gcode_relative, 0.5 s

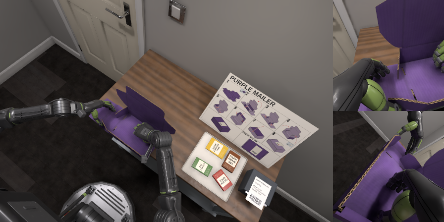R 532 -37 868, 12 0 -99, -1 100 0, 57, tips 15 10 125, 21 82 125, 4 84 126, -12 84 122, -27 86 109. L 508 174 888, 5 -52 -85, -100 -9 -1, 75, tips 15 -1 124, 21 -91 126, 4 -91 125, -12 -92 122, -28 -93 108. Base. Camera 326 -237 1810, 38 19 -91, 57 -82 7

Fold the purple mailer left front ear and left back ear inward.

T1 G91 G1 X0.3 Y-0.1 Z-0.2 A0.0 B0.0 C0.0 S61.0
T1 M100 (index) -0.3 1.0 -0.1
T2 G91 G1 X13.4 Y-63.5 Z0.8 A0.2 B0.5 C-2.2 S90.0
T2 M100 (thumb) 0.5 6.4 -0.5
T2 M100 (index) 0.0 -3.4 0.0
T2 M100 (middle) 0.0 -3.5 0.0
T2 M100 (ring) 0.0 -3.4 0.0
T2 M100 (little) -0.1 -2.5 -1.0
